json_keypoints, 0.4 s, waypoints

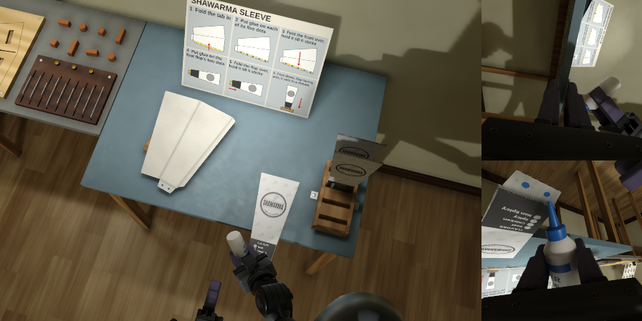R 406 77 834, 64 34 -69, -47 88 -1, 39. L 332 154 750, 96 -29 0, 0 -1 100, 13. Base. Camera 206 81 2091, 35 -1 -94, -3 -100 0
{"right": {"points": [329.8, 36.6, 917.3, 420.0, 51.2, 834.1, 392.2, 102.9, 833.8]}, "left": {"points": [217.3, 188.1, 750.0, 332.2, 153.5, 766.5, 332.2, 153.7, 733.5]}, "base": [0.0, 0.0, 0.000]}

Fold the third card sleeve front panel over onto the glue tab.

{"right": {"points": [330.1, 34.2, 911.4, 411.0, 65.8, 828.0, 401.0, 84.3, 827.9]}, "left": {"points": [216.0, 188.1, 750.2, 330.9, 153.5, 766.6, 331.0, 153.7, 733.6]}, "base": [0.0, -0.2, 0.000]}
